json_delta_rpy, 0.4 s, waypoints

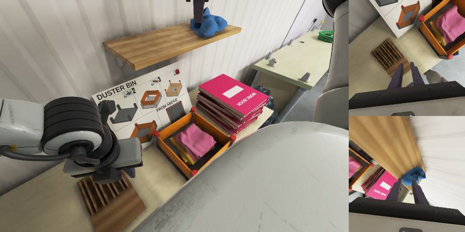R 469 -428 503, 46 -58 -68, 44 -51 73, 36. L 340 -49 188, 15 -8 -99, -49 -87 0, 26. Base. Head -40 46. Camera 132 -52 582, 53 -45 -72, -64 -77 0

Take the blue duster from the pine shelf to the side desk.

{"right": {"position": {"x": 14.6, "y": -21.2, "z": 1.7}, "rotation": {"roll": 1.8, "pitch": 22.4, "yaw": 16.2}, "grip": 0.53}, "left": {"position": {"x": 0.0, "y": 0.0, "z": 0.3}}, "head": {"pan": 0.1, "tilt": 0.0}}
